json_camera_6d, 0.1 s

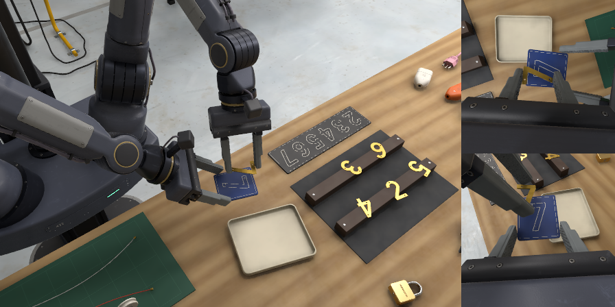R -22 62 813, 75 29 59, 20 76 -62, 69. L 24 20 803, 8 90 43, -98 16 -14, 49. Camera 784, 1 -64 -77
{"right": {"position": [-0.022, 0.062, 0.813], "rotation": [0.625, -0.589, -0.512, 0.203, 0.756, -0.622], "gripper": 0.069}, "left": {"position": [0.024, 0.020, 0.803], "rotation": [0.197, 0.411, -0.890, -0.977, 0.159, -0.143], "gripper": 0.049}}

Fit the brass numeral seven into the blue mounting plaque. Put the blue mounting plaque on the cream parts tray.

{"right": {"position": [-0.021, 0.063, 0.814], "rotation": [0.652, -0.578, -0.491, 0.208, 0.759, -0.618], "gripper": 0.059}, "left": {"position": [0.017, 0.033, 0.804], "rotation": [0.194, 0.355, -0.914, -0.977, 0.155, -0.147], "gripper": 0.039}}
